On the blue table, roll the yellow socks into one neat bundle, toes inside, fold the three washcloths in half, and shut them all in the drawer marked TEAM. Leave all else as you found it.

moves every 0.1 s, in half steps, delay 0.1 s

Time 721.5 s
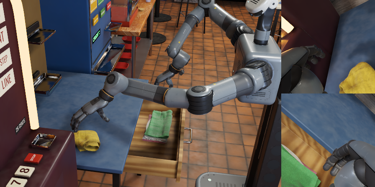C529 R536724661512599499401512509038t517519623i526574625m506574624r485574621e590617719 L450704553498600499591502542096t517527614i531376611m506374612r480377611e554653519

L487534510i500502503m500504504
L487534510502500498500t500496502i500503501m500502500
L487532510t500500499i499506504m500505503r500503502
L489528510500500498500t500502498i500502501m500501501r500500499
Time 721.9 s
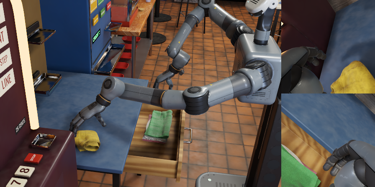C529 R536724661512599499401512509038t517519623i526574625m506574624r485574621e591617719 L447713555500600500591500542096t517524617i531381615m506380616r481381614e552657525

L491524509500500498500r500499499
L493518507t500502499
L496510503r500499500
L498504500
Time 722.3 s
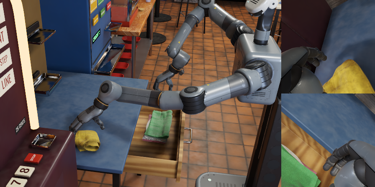C529 R536724661512599499401512509038t517519623i526574625m506574624r485574621e591617719 L445717557502600500591498542096t517524616i530382616m506381618r481381613e550659529

hold
hold
L500504500
L500512500
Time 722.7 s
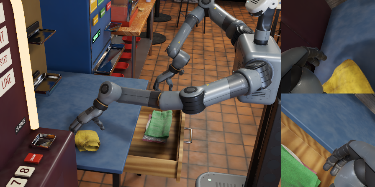C529 R536724661512599499401512509038t517519623i526574625m506574624r485574621e591617719 L445718557501600500591499542096t517525616i530382616m506381618r481381614e550659529

L498522498
L498526498
L498532500
L498534498
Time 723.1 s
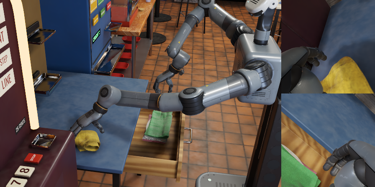C529 R536724661512599499401512509038t517519623i526574625m506574624r485574621e590617719 L445723557501600500591499542096t517525616i530382616m506381618r481381614e550661531

L498532498e498508512
L498528498
L498522498
L500518500
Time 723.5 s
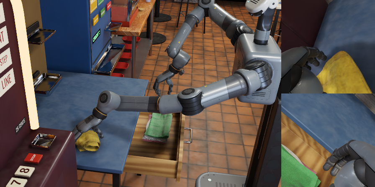C529 R536724661512599499401512509038t517519623i526574625m506574624r485574621e590617719 L444730557502600501591498542096t517525616i530382616m506381618r481381614e550663534

hold
hold
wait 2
Lt500494503i499505504m500506504r501506504
Lt500489506i499510507m500512507r501512507
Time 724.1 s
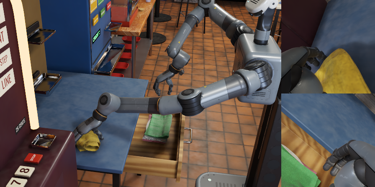C529 R536724661512599499401512509038t517519623i526574625m506574624r485574621e590617719 L444731557501600501591498542096t517525616i530382616m506381618r481381614e550664535

L500498500t500489505i499512507m500513506r501513507
L500496500t500493503i499508504m500512504r501512504
Lt500494502i499507503m500505501r500505501
L500496500m500503501r500503500
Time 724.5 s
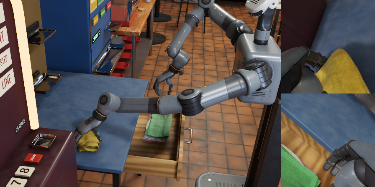C529 R536724661512599499401512509038t517519623i526574625m506574624r485574621e590617719 L444731557501600501591498542096t517514621i529393623m506396624r482396621e550664534

Lm500501500
Lt500498501i500502501
L500498500
Lt500490502i500503501m500501500r500504500
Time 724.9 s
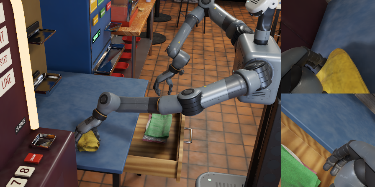C529 R536724661512599499401512509038t517519623i526574625m506574624r485574621e590617719 L444730557501600501591498542096t517511622i529397625m506397625r482397621e550664534

Lt500479503i499508502m500504500r501506500
Lt500470503i499513503m500507501
Lt500481502i499509502m500505501
Lt500495500i500503500m500502500r500502500
